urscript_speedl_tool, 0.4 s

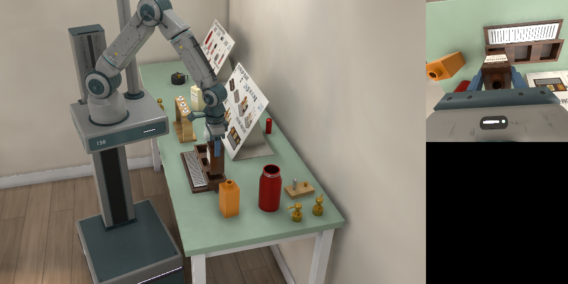R -1 908 1348, 0 100 0, -24 0 97, 56. Base. Camera 1077, -1 55 84, 100 1 0

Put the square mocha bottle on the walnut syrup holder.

speedl(in_tool([0.001, -0.002, 0.011, -0.01, -0.01, 0.01]), a=5)
rq_move(149)
set_base([0.000, 0.000, 0.000])
